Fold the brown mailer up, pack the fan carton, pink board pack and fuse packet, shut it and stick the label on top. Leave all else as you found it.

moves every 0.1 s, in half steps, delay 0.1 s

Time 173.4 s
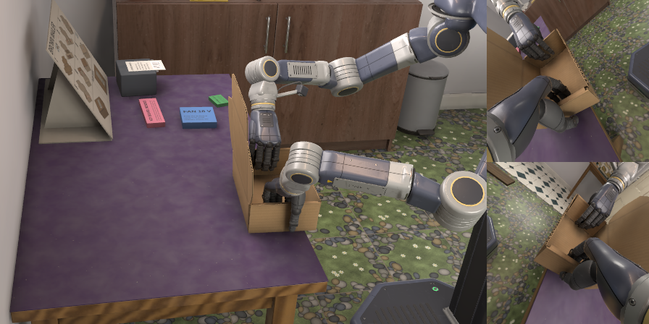C530 R535708606499600499513499401004t516534624i524552625m504553624r487554621l472553610e588675676 L545710551503600495519495402047t515479625i521418626m504416625r488420621l472426609e618663507

L501500494502500500500t500496500l500499500
L500498492504500501500t500496500
L499496494504500501500t500496500r499500500
L501496494506500501500t500496500
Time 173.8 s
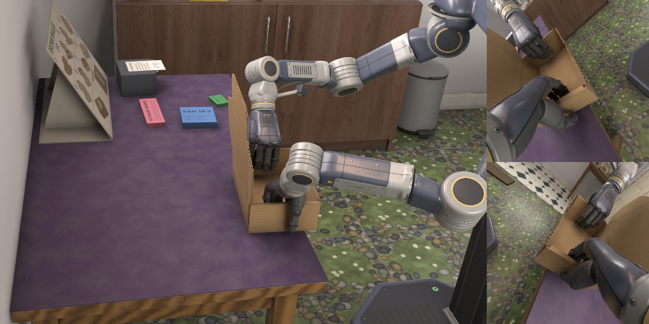C530 R535708606499600499513499401004t516534624i524552625m504553624r487554621l472553610e588675676 L545710550503600496519495402042t515475625i521418626m504416625r488419622l472425610e618663507

L501498496508500502500t500496500l500499500
L501498496506498501500t499496500i500500499
L500500498504498501500t499496500r501500500
Ll500499500
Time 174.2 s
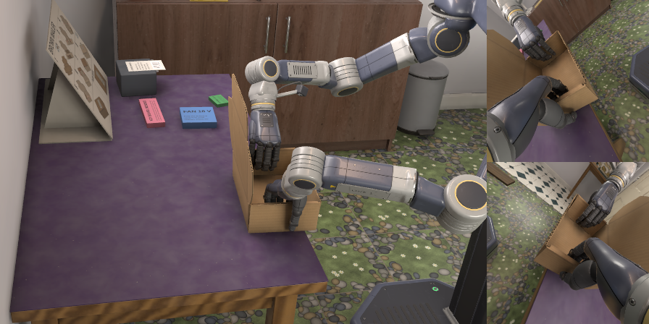C530 R535708606499600499513499401004t516534624i524552625m504553624r487554621l472553610e588675676 L545709550502600500519500402038t515470625i521418625m504416625r487418622l472423609e620664506

L498500500t500497500
Lt500496500i500500501
Ll500499500
L500500500t500496500r500501500
